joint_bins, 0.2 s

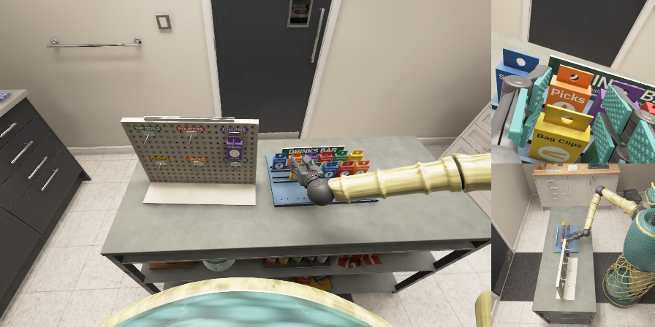R joints 93 50 50 121 -10 62 -63, 770 -204 131, 92 9 -37, 10 -100 0, 53. Torso joints 765. Base. Camera 130 2 794, 69 2 -73, 3 -100 0

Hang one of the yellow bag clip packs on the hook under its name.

128 128 128 128 128 128 128 94 128 128 128 128
